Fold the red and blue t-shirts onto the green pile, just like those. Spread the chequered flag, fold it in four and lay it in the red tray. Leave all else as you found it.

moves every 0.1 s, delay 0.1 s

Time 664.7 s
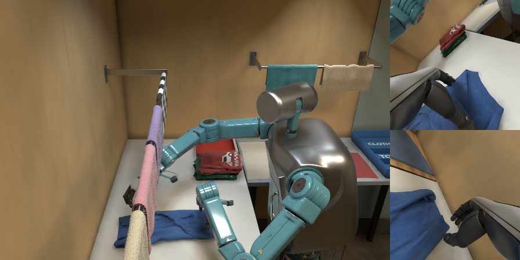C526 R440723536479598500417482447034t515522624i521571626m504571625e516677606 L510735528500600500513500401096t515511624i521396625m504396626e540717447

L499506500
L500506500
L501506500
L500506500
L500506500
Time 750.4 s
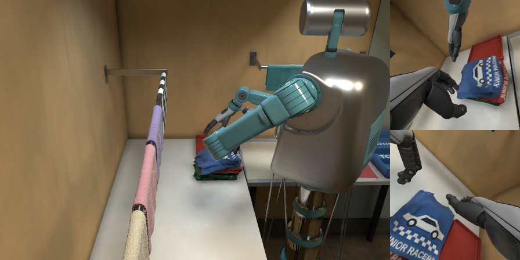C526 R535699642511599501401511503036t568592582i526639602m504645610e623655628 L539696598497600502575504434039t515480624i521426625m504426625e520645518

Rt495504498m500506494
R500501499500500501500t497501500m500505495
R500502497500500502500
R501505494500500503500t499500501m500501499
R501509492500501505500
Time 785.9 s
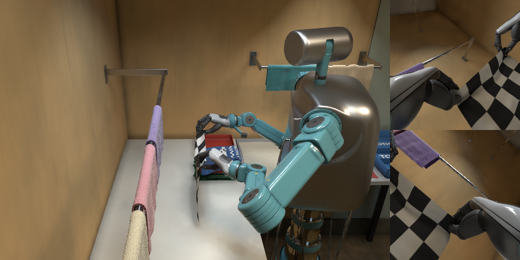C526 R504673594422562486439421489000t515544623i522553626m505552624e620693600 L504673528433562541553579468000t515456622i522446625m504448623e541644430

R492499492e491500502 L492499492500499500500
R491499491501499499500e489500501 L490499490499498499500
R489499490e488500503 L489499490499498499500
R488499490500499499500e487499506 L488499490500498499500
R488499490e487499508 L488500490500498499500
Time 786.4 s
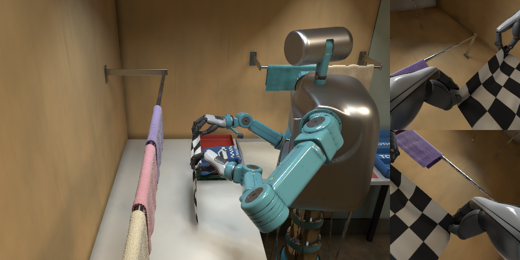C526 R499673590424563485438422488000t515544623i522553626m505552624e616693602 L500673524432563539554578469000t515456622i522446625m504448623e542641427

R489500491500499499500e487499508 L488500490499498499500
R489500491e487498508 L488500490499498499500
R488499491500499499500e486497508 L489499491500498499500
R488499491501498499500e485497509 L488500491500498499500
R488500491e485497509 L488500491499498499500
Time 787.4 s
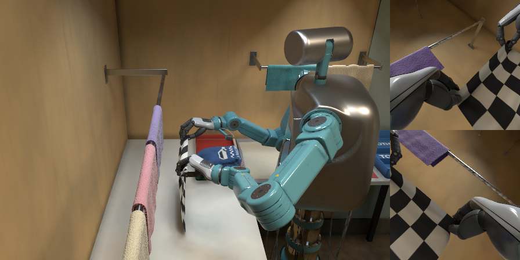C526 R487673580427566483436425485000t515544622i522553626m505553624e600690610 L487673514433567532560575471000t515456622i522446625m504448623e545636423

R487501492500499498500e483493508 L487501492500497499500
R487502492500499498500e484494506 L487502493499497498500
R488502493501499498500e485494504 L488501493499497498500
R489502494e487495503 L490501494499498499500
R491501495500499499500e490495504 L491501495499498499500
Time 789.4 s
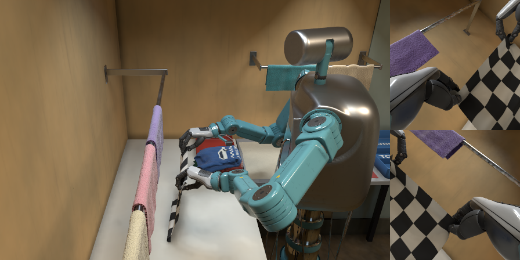C526 R488684574439578485425437481000t515544622i522553626m505553624e596688616 L489684508442578523572563471000t515456622i522446625m504448623e546636422

R512510499501499497500 L512510500498501496500
R513510500501500497500 L512510500498501496500
R512510500501500496500 L512509500499501497500
R507506500 L508506500499501498500
hold
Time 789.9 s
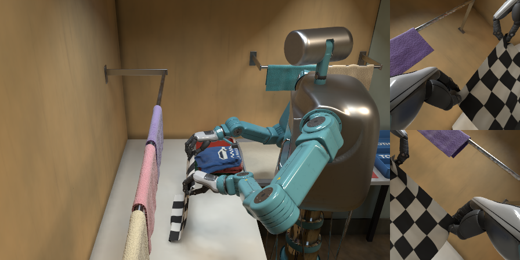C526 R495689574444582485421442479000t515544622i522553626m505553624e601689618 L495690508447582522575558468000t515456622i522446625m504448623e547637422

R500500500
hold
hold
R505503500500499499500 L505503499500500499500
R510507501501499497500 L510507499499501498500e500499500
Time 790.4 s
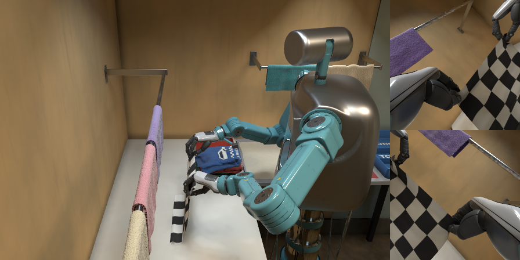C526 R495690574445582485421443479000t515544622i522553626m505553624e601689618 L495690508448582522576557468000t515456622i522446625m504448623e547637422

R513510501501499496500 L513510500499501497500
R513510500501500496500 L512510500499501496500
R513511500501500496500 L512510500498501496500t502490496
R512510500501499497500 L512510500498501496500
R512510500501499497500 L513510500499501496500
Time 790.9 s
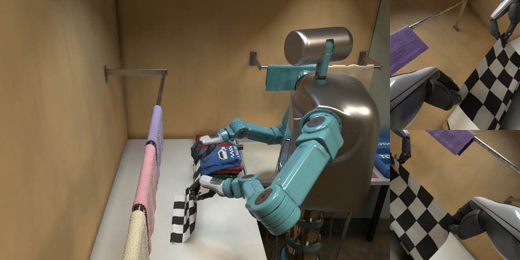C526 R502695574450586486418448477000t515544622i522553626m505553624e606689619 L502695508453586521578552465000t515456622i522445625m504448623e547638421

R512510500501500496500 L513510500499501497500
R512510500501500496500 L512510500498501497500
R512511500501499496500 L512511501498501496500
R512510500501499497500 L512511501498501496500
R512511500501499497500 L511511501499501497500
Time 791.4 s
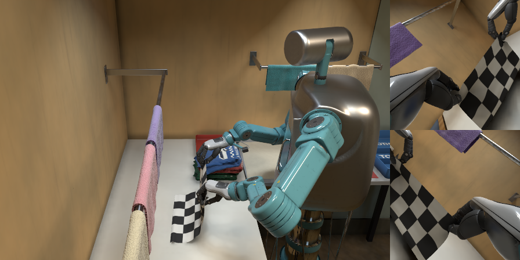C526 R508701574456589487415454475000t515544622i522553626m505553624e611689621 L509701508459589519581545462000t515456622i522445625m504448623e548640422

R512511500501499497500 L511511500499501497500
R511511500501499497500 L511511500499501497500
R511511500501499497500 L512511500499501497500
R511511500501500497500 L512511500499501498500
R512512500501500497500 L512512500498501498500e498504503
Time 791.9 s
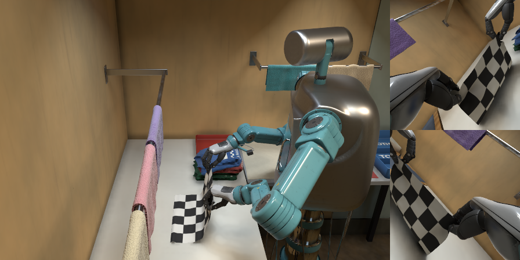C526 R515706574461591488413459473000t515545622i522553626m505553624e615689622 L515706508464591518582541460000t515456622i522445625m504448623e549642422

R512512500501499497500 L511511500498500498500
R511511500501499497500 L510511501499500497500
R511511500501499497500 L511512501499501497500
R511512500501499497500 L511512500499501497500
R511512500501499498500 L511512500499500498500
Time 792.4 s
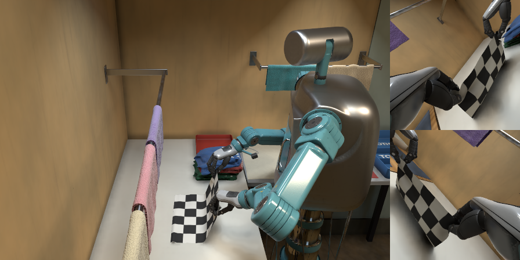C526 R521712574466593489411464471000t515545622i522553626m505553624e620689623 L521713508468593516583536458000t515456622i522445625m504448623e548645424

R510512500501499498500 L511512500499500498500
R510512501501499497500 L511512500498501497500
R511512501501499497500 L511512500498501497500
R511513500501499497500 L511512500499501497500
R510513500501499497500 L510512500499500498500
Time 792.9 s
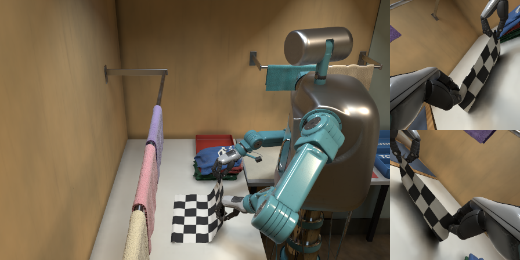C526 R527719575470595490410469469000t515545622i522553626m505553624e624688624 L527719508472595514584531456000t515456622i522445625m504448623e549649425

R510512500501499497500 L509512500499500498500e498506505
R510512500 L510513501499500497500
R510513500501500498500 L510513501
R510513500501499498500 L510513500499501498500
R509513500500499498500 L509513500
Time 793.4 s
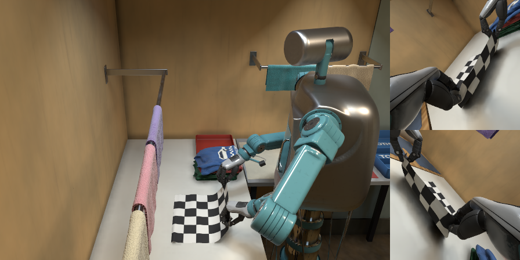C526 R532726574474596491409473468000t515545622i522553626m505553624e628687624 L532726508476596513585527456000t515456622i522445625m504448623e549652427

R509513500500499498500 L509513500499500498500
R509514500501499498500 L509513500
R509513500501499498500 L509513500499500498500
R509513500 L509514500499500498500
R508513500501499499500 L509514500499500498500e499507507
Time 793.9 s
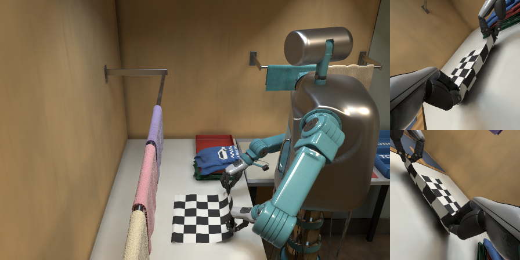C526 R537733574478597492409476466000t515545622i522553626m505553624e632687624 L538734508479597511586523455000t515456622i522445625m504448623e550657430

R508513500501499498500 L508512501
R507512501 L506511500499500499500
R506509500 L506509500
R504506500 L504507500499500499500
R502505500500500499500 L503504500
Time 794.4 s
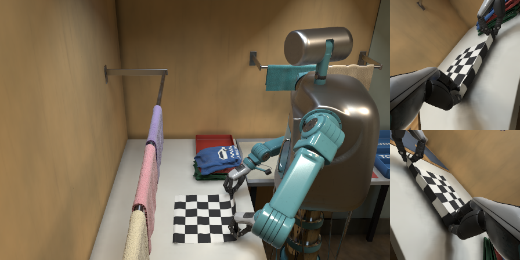C526 R541738574480598492409478465000t515545622i522553626m505553624e633686624 L541739508481598510587522455000t515456622i522445625m504448623e551660432

R501503500 L501502500
hold
hold
hold
R502500500500499500500 L502500500
R504500500 L504500500500501499500
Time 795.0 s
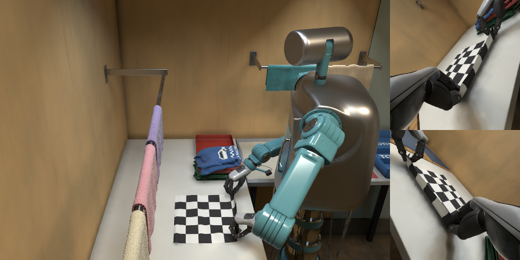C526 R541739574481598492409479465000t515545622i522553626m505553624e634686624 L541739508481598510587521455000t515456622i522445625m504448623e551661432

R506500499501499499500 L506500500500502499500
R506499499 L506500499499502499500
R506500499500499499500 L506500499499502499500
R505500500500499499500m500496498 L505500500
R504500500t502507497i499492496m500498499 L504500500500501499500t501494498i499508497m500501500
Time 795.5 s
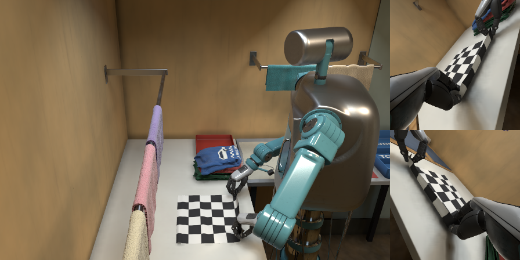C526 R544739574482598492409481463000t515545622i522553626m505553624e635685625 L544739508483598509586519452000t515456622i522445625m504448623e551660432

R502500501501499499500t501498500i499499498m500501500 L503500500500501499500t501503501i499501499m500496501
R502500501t500490502i499505500m500506501 L502500499t500509502i499496500m500493502
R502499501500499499500m500505501 L502499499499501499500t500509502
R502499500500499499500t501489502i500508500m500507501 L502499500t500510502i500493501m500494501
R501499500t500495501i500504500m500503500 L502500500500501499500t500505501i500496501
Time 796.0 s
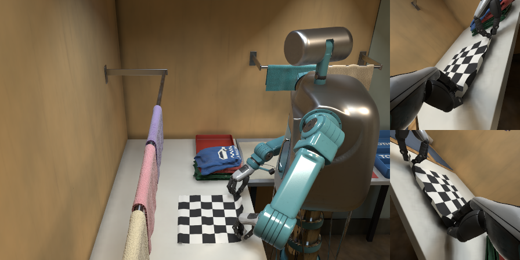C526 R546739574484598493410482461007t515536624i521558625m504558625e635685626 L546739508485598509585518450007t515464624i521442625m504441625e551660431

R502500500501499499500t500496500i500504500m500504500 L503500500500502499500t500504500i500496500m500496500
R504500501501499498500 L504499499499502499500i500499500m500498500
R505498501501498498500t500495500i500505500m500505500 L505498499498502498500t500505500i500495500m500496500
R507497501501497497500t500498500i500502500m500502500 L506497499498503497500t500502500i500498500m500498500
R507494501502497496500t500495500i500505500m500505500 L506494500498505497500t500505500i500495500m500495500
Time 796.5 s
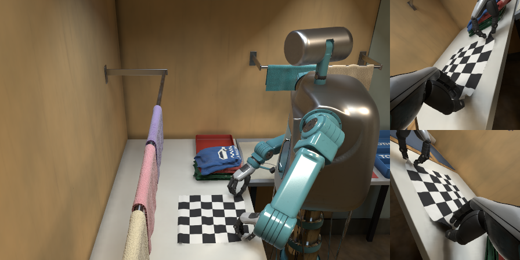C526 R547738575486599494410485459020t515530624i521564625m504564625e635684628 L548739507488599508584514447019t515470624i521436626m504436625e551659431

R506492501502497496500t500497500i500502500m500502500 L506492500498505496500t500502500i500498500m500498500
R505489501502496496500t500496500i500504500m500504500 L505489499498505496500t500504500i500496500m500496500e494489497
R503487501502496496500 L503487499498505497500
R501486500501496497500 L501486500498505498500
R499487499501496498500 L500487500499504498500
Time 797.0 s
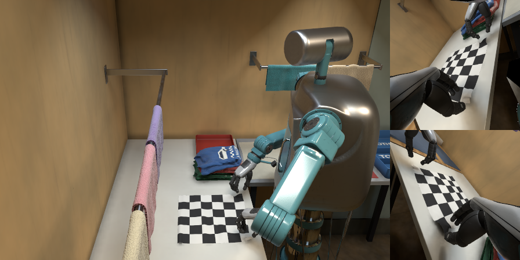C526 R550733575494600497412493453029t515525624i521569625m504569625e632683632 L551733507494600505579508440028t515475624i521431625m504431625e549655429

R497488499501496499500 L498488500499504499500
R496489498500496499500 L496488500499504499500
R494489497500496499500 L494489500499504499500
R492488497500496499500 L492489501499503499500
R491489496501496499500 L490490500500503499500
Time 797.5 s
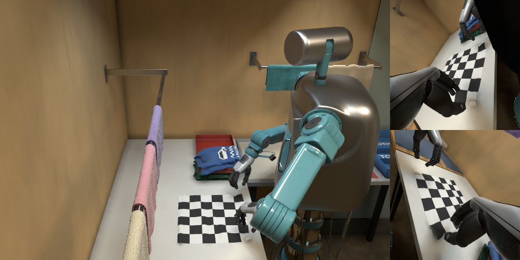C526 R548727574496600497416495446029t515525624i521569625m504569625e627682635 L549727507496600503575505434029t515475624i521431625m504431625e548649426

R490490496501496499500 L489490500500503499500
R490491496500497500500 L490491500500503500500
R490493497500497500500 L491493500499502500500
R493496497 L493495500499502500500
R495497498500499499500 L495497500
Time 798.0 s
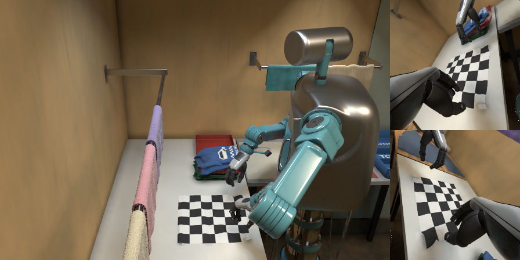C526 R543722572497600498419496441029t515525624i521569625m504569625e619683635 L544723507497600502572504430029t515475624i521431625m504431625e547644424

R497498499 L497499500
hold
hold
hold
R503502500 L502502501500499499500
R505505500500502500500 L505504503500497499500e495505507
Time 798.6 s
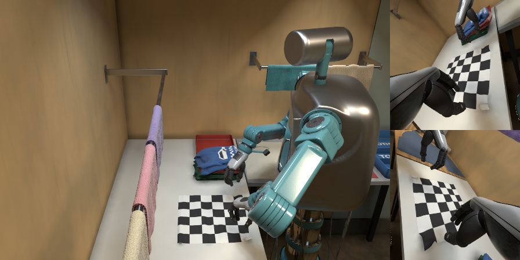C526 R543722572497600498420497441029t515525624i521569625m504569625e617683634 L543722507497600502571503430029t515475624i521431625m504431625e546643424

R508508499501504500500 L508507506500495499500
R510510499501505499500 L510510507499493499500
R511512499501505499500 L510512506499492499500
R509514499501506499500 L509513505499492499500
R506515499501505499500 L507515504499493499500
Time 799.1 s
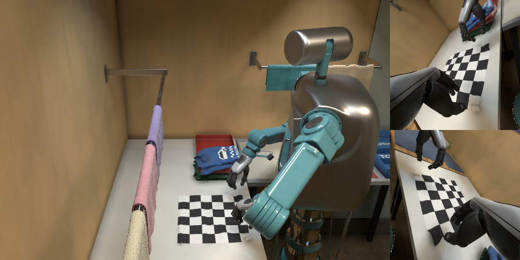C526 R547727572498600499415498447029t515525624i521569625m504569625e622684632 L547727510499600501579501438029t515475624i521431625m504431625e544649429

R505516500500505499500 L505516502499494499500
R503516500500504499500 L503516501500495500500
R502515500500503500500 L502515500500496500500
R502512500 L501512500500497500500
R501509500500501500500 L500508500500498500500
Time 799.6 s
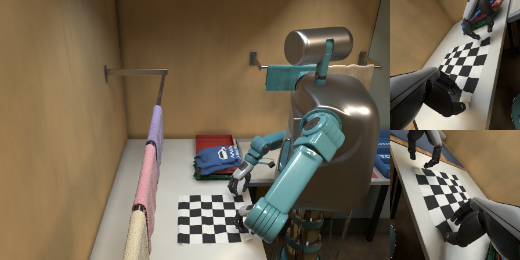C526 R549736572500600500412500453029t515525624i521569625m504569625e627686628 L549735511500600500584500446029t515475624i521431625m504431625e546657434

R500505500 L500505500
hold
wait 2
R500501500 L500501500
R500503500 L500503500
R500505500 L501505500e498502504
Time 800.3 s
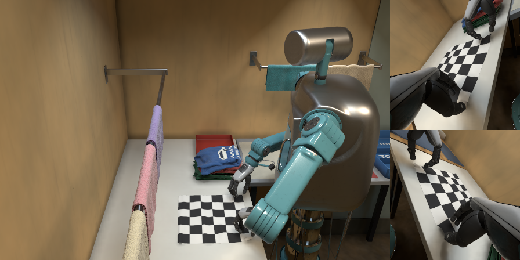C526 R549737572500600500411500454029t515525624i521569625m504569625e628686628 L549737511500600500585500447029t515475624i521431625m504431625e546658435

R500506500 L501506500
R500506500 L500506500500499500500
R500506500 L500506500
R500506500 L500506500
R500506500 L500505500
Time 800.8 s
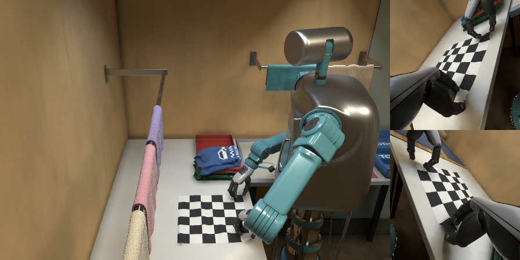C526 R549740572500600500411500454029t515525624i521569625m504569625e628686627 L550740511500600500585500448029t515475624i521431625m504431625e546659436

R500505500 L500505500
R500506500501501500500 L500506500
L500505500
R500500500500500500500 L500500500
Rt501500500
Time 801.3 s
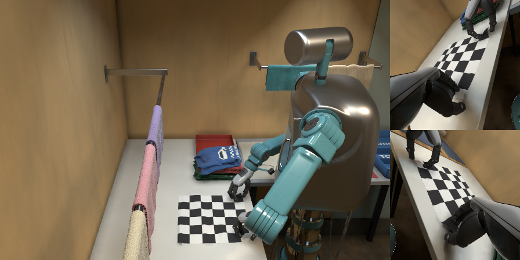C526 R549742572500600501411500455030t514525624i521569625m504569625e628686626 L549742511500600500585500448029t515475624i521431625m504431625e546660436

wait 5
Li500499500
R500502500 L500501500
L500502500
R500503500 Lt500499500
R499502500t500502500i500499500m500499500 Lt501497500i500501500m500501500
Rt501507498i500496499m500498499 L499502500t501492498i500504499m500502499
Rt501512497i500493498m500496499 Lt501487497i500507498m500504499
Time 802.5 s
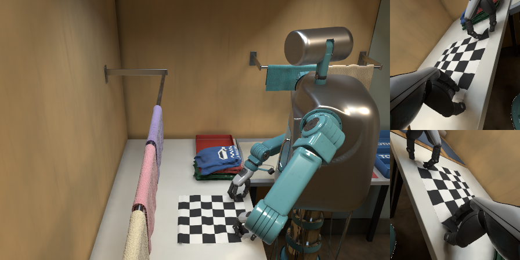C526 R549742572500600500411500454029t515524624i521568625m504569625e628686626 L550742511500600500585500448028t515475624i521431625m504431625e546660437

Rt501513497i500493498 Lt501487497i500508498m500504499
L500501500
R500502500i500497500m500498500 Li500503500m500503500
Rt500503500i500498500m500498500 L500501500t500498500i500502500
Ri500498500m500498500 Lt500498500i500502500m500503500
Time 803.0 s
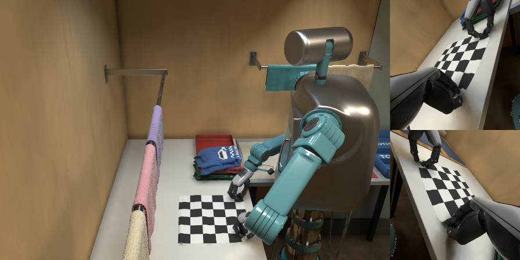C526 R549743572499600500411500454010t516537621i521561623m504565624e628687626 L549742511500600500585500448008t516461621i521440623m504436624e546661437

Rt500503500i500497500m500497500 L500502500
Ri500498500 Lt500500501
R501502500t499500500 Lt500503501i500499501m500500501
Rt499498501i500501501m500499501 Lt500504501i500498501
Rt500501500i500498500m500498500 Lt500499500i500501501m500501501
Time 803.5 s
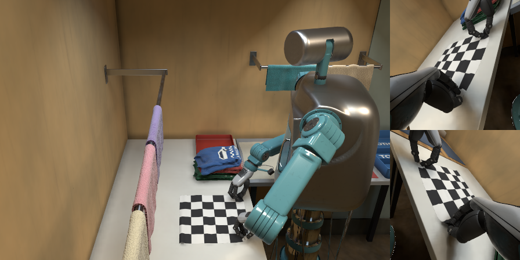C526 R549743571499600500411499454004t516540621i521558623m504561624e628687626 L549743511500600500585500448005t516461622i521442623m504439624e546661437

R500503500t500502500 Li500501500
R500503500t500505499i500497500m500498500 L500502500t500494499i500503500m500502500
Ri500497500m500498500 Lt500494498i500504499m500503499
Rt500503499m500498500 L500501500
R501502500t501504499i500497499m500498500 Lt500497499i500503499m500502500
R500502500m500498500 L499502500
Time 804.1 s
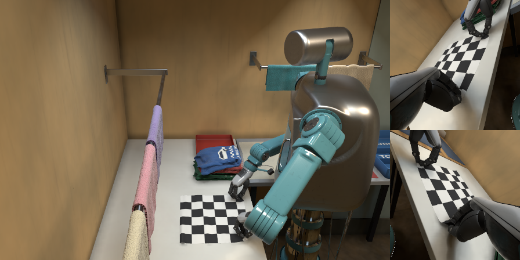C526 R548743571499600500411499454000t516542621i521555624m504557624e628687626 L549743511500600500585500448000t516456621i521445623m504442623e546661437

Ri500497499 Lm500501500
Rt500504499 Lt501497499m500501500
Ri500496499m500499500
Rt500505499
hold
R500503500m500498500
Rt501506498i499496499
R500502500
Ri500495499
Rm500498500
Rm500498499
Rt501508497i499495498m500497499
hold
R500501500 L499500500
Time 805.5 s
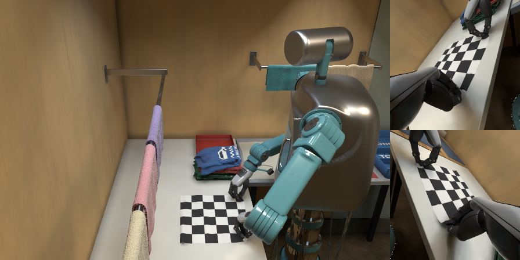C526 R548742571499600500411499454000t516542623i521554624m504555624e627687626 L549743511500600500585500448000t516456621i521446623m504444623e546661437

R500499500 L499498500
R500496501 L499494499
R499492501 L499491499i500503499
R499489500500500499500 L499489500499501501500
R499491500 L499491500t499504503i500499502m500501502
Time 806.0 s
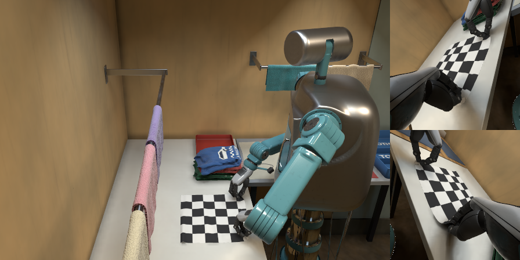C526 R548740571500600500411500454000t515542623i521554624m504555624e627687626 L548740511500600500585500448000t516456621i521445623m504444623e546660436

L499495500500500500500
Li500500501m500502501
R500500500 Lt500498501i500504500m500505500
L500500500t500502500i500500501m500499500
L500499500t500503500i500499500
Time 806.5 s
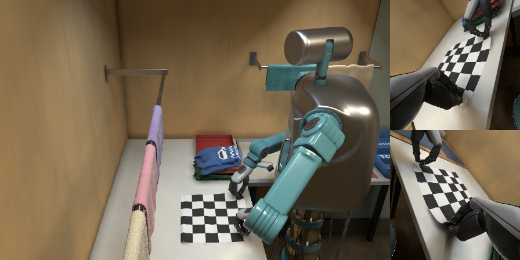C526 R548738571500600500411501454000t515542623i521554624m504555624e626687627 L548738511500600500585500447000t515459624i521446625m504447625e546659435

L500498500500501500500t500505500i500496500m500495500
L499497501500502500500t500505500i500495500m500495500
L499496501500502500500t500504500
L500496501500502500500t500506500i500494500m500494500
L500496501500502500500t500504500i500497500m500496500
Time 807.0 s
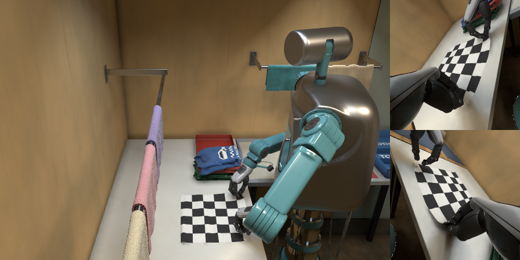C526 R548738571500600500411501454000t515542623i521554624m504555624e626687627 L548737511500600500584500445010t515465624i521441626m504441625e545658435

L499496500500502500500t500507500i500493500m500493500
L499495500500502500500t500504500i500497500m500497500
L499495501500502500500t500508500i500492500m500493500
L499496501t500503500i500497500m500497500
L499498501500501500500t501506500i500494500m500494500
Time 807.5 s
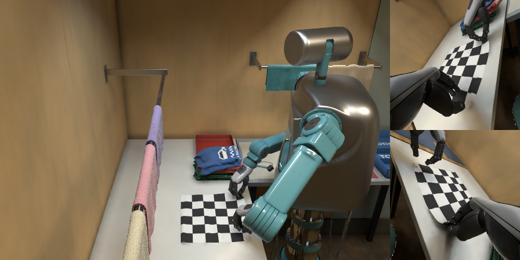C526 R548738571500600500411501454000t515542623i521554624m504555624e626687627 L547734511500600500582500442027t515474624i521432625m504432625e545656434

L500498500
L500499500
hold
Lt500501500
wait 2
L500502500500501500500
L501504500
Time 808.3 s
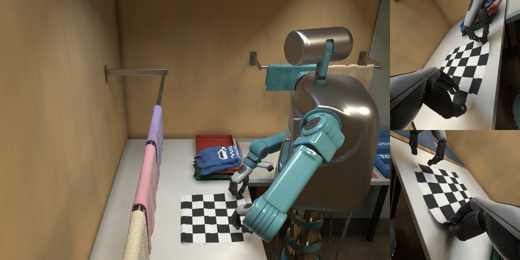C526 R548738571500600500411501454000t515542623i521554624m504555624e626687627 L547734512500600500581500442036t515479624i521428625m504428625e545656434

L501506500
L501506500500501499500
L501506500i500499500m500499500
L501506500
L501506500501501500500
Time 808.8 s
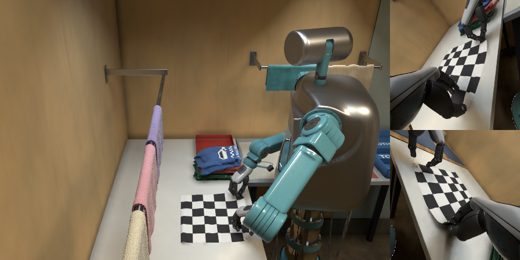C526 R548738571500600500411501454000t515542623i521554624m504555624e626687627 L548736512500600500580500441036t515479624i521427625m504427625e545656434

L500506500
L500506500
L501506501t500501500
L501506500500501500500
L501506500
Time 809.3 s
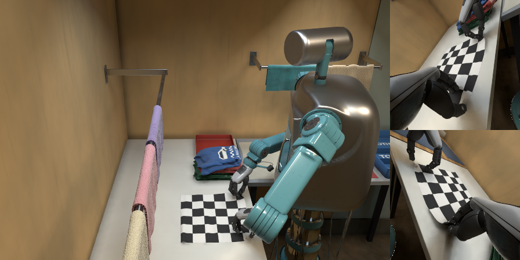C526 R548738571500600500411501454000t515542623i521554624m504555624e626687627 L548739512500600500580500440037t515479624i521427626m504427625e546658435

L501506500e497501503
L501506500
L500505500500501500500
hold
L500500499500500500500
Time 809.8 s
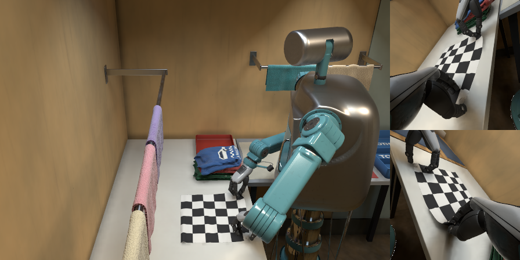C526 R548738571500600500411501454000t515542623i521554624m504555624e626687627 L548742512500600501579500439037t515480624i521427625m504427625e545659436

hold
L500500500
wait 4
L500501500
L500502500
hold
hold
L501502499499500499500t500496500i500503500m500501500
Lt501489498i500507498m500503499
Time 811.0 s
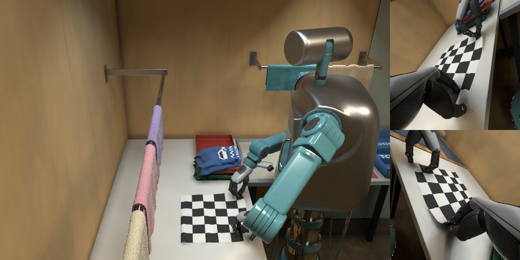C526 R548738571500600500411501454000t515542623i521554624m504555624e626687627 L548742512500600501579501439037t515480624i521427625m504427625e545659436

Lt501482496i500512497m500506498
Li500511498m500506499
L500502500t500495499i500504500m500503500
Lt500503502i500499501
L500502500t499506502m500500501
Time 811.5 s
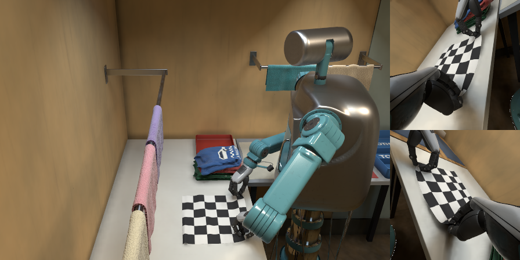C526 R548738571500600500411501454000t515542623i521554624m504555624e626687627 L548743512500600500579500439012t516463621i521439623m504433623e545659436

Lt499505502i500497502
Lt499505502
Li500497501m500500501
L501503499t500504501i500495501m500499501
Li500496501m500498501
L501502499t500505501m500501501
Lt500501501i500500501m500503501
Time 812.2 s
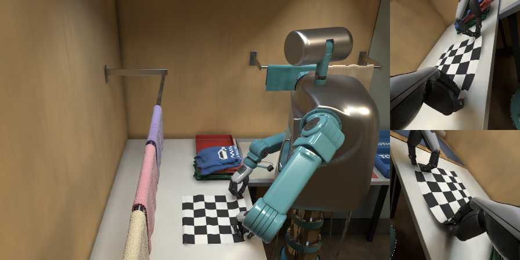C526 R548738571500600500411501454000t515542623i521554624m504555624e626687627 L548742512500600500579500439018t516468623i521437624m504434624e545659436

hold
Lt500496500i500501500m500501500
Lt501488497i500506498m500502499
Lt502481494i500511497m500505498
L499502499t502482494i500510497
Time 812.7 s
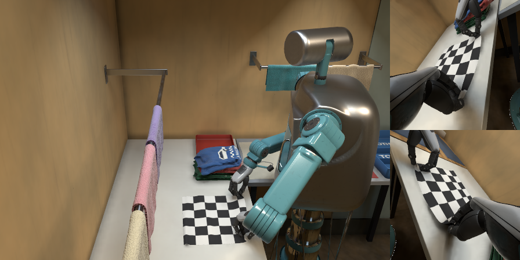C526 R548738571500600500411501454000t515542623i521554624m504555624e626687627 L549742512501600500579499439010t516464623i521441624m504437624e545659436

Lm500504499
L501501499i499506498
L501502499t501492497m500502500
Lt501491497i499507498
Lm500502500
L500503499t501491497i500508498
